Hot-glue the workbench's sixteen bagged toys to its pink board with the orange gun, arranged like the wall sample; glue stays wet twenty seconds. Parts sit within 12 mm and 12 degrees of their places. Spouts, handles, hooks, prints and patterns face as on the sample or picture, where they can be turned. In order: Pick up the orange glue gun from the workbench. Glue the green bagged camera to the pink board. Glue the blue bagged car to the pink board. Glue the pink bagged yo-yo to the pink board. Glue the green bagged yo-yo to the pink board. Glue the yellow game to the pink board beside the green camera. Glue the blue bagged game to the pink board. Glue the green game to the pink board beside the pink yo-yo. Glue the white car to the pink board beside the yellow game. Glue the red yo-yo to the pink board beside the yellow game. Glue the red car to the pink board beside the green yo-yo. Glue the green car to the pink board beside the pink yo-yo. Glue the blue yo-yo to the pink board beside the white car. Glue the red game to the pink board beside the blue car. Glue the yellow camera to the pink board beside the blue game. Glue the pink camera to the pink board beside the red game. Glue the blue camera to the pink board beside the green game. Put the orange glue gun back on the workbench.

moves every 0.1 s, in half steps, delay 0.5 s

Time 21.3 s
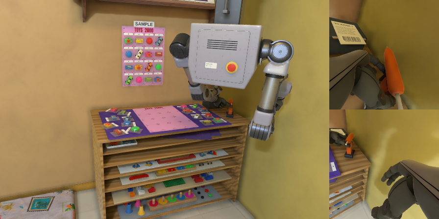C518 R660615588471594516555503583063t515508624i524586626m505586625r489540566l473538560e618608503 L633639685587547485494480402033t515487624i523422626m505457569r489460561l473461556e559591594

Lt500490499i499507499m500500497r500500497l500500497
hold
L497486502t500491500i499508499m500500497r500500497l500500498
L492462502m500500497r500500497l500500498
L489440502t502491499m500500497r500500497l500500498
L488430503i499509498m500500497r500500497l500500498
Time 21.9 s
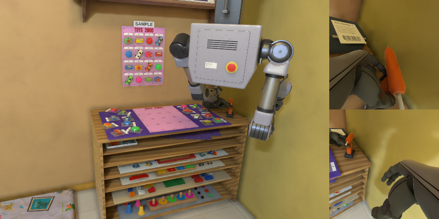C518 R660615588471594516555503583063t515508624i524586626m505586625r489540566l473538560e618608503 L633639685587547485494480402030t515486624i523425625m505457573r489460565l473462559e559591595

L490448503
L497474502501502497500t503492499m500500497r500499497l500499498
hold
hold
Li499508499m500499498r500499499l500499498
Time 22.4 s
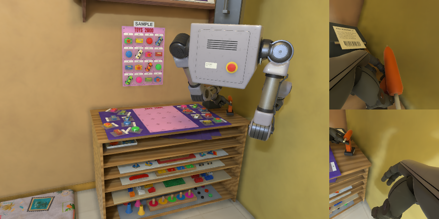C518 R660615588471594516555503583063t515508624i524586626m505586625r489540566l473538560e618608503 L631631685587548485495480402029t514485624i523425626m505457568r489460560l473462555e558593591

Lt503486498i499513497m500499499
Lt503479496i498519495r500499500
Li498520495m500499499r500499500
Lt503479496i498521495r500499499
Lt504480497
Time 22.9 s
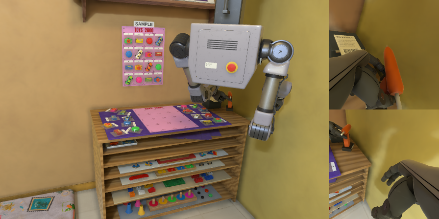C518 R660615588471594516555503583063t515508624i524586626m505586625r489540566l473538560e618608503 L630626685587547485494480402029t514485624i523426625m505457565r488459557l473461553e558594591

hold
hold
Lt505479496l500499499
Lt505483497i498516496
Lt505485498i499514497
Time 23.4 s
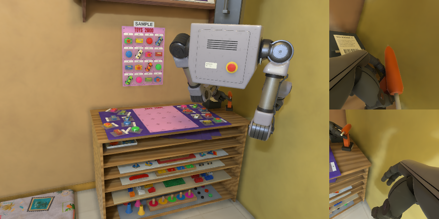C518 R660615588471594516555503583063t515508624i524586626m505586625r489540566l473538560e618608503 L630626685587547485493480402027t513483624i523427625m505455563r488457556l472460551e558594591

Lt505487498i499513497
Lt504488498i499512497
Lt503489499i499512498
Lt502489499i499511498
hold
